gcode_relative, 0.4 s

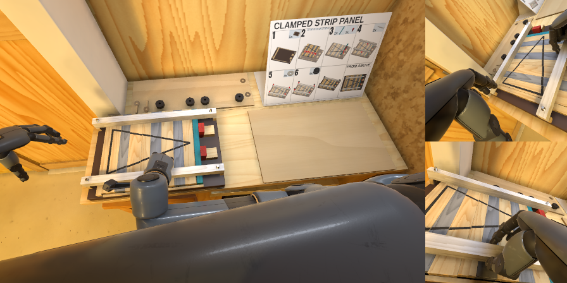R 339 122 73, 4 28 -96, 92 -39 -7, 9, tips 16 29 124, 25 64 126, 6 45 64, -14 42 56. L 400 378 191, 1 0 -100, -78 62 -1, 96, tips 17 13 122, 29 -106 123, 6 -107 125, -18 -107 121. Base. Head -12 63. Camera 112 -13 678, 44 -9 -89, -21 -98 0

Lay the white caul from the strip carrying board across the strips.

T1 G91 G1 X0.0 Y0.0 Z0.0 A0.0 B0.0 C0.0 S19.1
T1 M100 (thumb) 0.4 -9.5 0.3
T1 M100 (index) 1.2 9.1 -0.1
T1 M100 (middle) 0.0 -0.6 3.7
T1 M100 (ring) -0.1 -1.0 4.1
